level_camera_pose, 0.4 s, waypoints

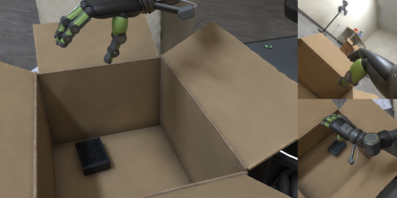R -116 244 547, -47 86 -20, -80 -51 -32, 77, tips 16 3 113, 25 95 111, 6 97 114, -11 97 111, -29 94 93. Camera 584, -1 55 84, 100 1 0
R471561387453586480420449468077t500500500i500500500m500500500r500500500l500500500

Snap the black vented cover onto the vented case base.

R471560387454586480420450468076i500501500
